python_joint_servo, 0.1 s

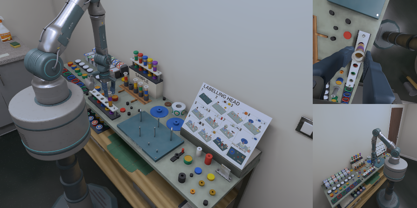R joints -11 44 136 -2 0 -74, 377 69 1035, 0 0 -100, -100 5 0, 29. Torso joints 470. Base. Camera -286 -1028 1902, 57 56 -60, 71 -70 2
arm.servo_j([-0.197, 0.772, 2.371, -0.035, 0.000, -1.286])
arm.gripper.move(0.029)
torso.move(0.470)
base.move(0.000, 0.000, 0.000)

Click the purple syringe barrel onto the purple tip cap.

arm.servo_j([-0.196, 0.835, 2.351, 0.014, -0.047, -1.336])
arm.gripper.move(0.019)
